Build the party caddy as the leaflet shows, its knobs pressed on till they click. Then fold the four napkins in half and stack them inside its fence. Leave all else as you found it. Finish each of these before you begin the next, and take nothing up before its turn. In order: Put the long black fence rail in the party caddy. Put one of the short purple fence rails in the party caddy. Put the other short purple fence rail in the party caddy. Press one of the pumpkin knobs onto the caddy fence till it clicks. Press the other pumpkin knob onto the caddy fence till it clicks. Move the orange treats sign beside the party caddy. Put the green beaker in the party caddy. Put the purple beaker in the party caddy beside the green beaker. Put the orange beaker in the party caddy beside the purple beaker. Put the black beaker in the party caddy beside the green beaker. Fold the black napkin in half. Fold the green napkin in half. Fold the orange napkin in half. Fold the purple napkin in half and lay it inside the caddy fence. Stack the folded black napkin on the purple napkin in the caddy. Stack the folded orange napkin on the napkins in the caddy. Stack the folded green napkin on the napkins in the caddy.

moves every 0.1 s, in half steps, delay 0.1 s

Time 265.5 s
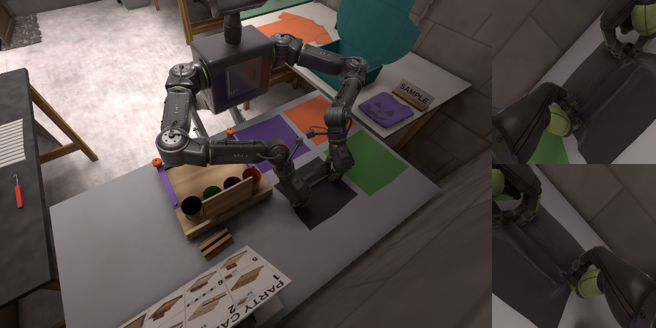C556 R545675337501600500573499431000t516543622i523559625m506556624r490543556l478542551e450624353 L580677362501600499468501595002t517464623i523440624m507454625r490459557l479459552e609629455

Lt499494498i500501500r500498499
Rt500505498i499494498m500498499 L498500501t500491497i500503500m499506497
R495502503t500506498m500497499 L498498501t500490497
R495498503 L498494501t500490497m499507497
R496492502 L498488501t500489497
R498486501 L498482501i499501499
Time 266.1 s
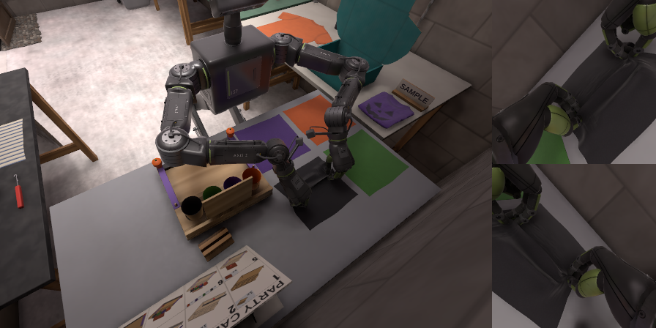C556 R545675337500600500573500431000t517544621i523558625m506556623r490543556l478542551e449624353 L580677362500600500468500595000t517463623i523443624m507453625r490457556l478459551e609629455

R499480503t500506498 L498478501i499502499
R499476503 L498476501
R498476501m500497499 L499476503i500501500
R500476500i500495498 L499476503
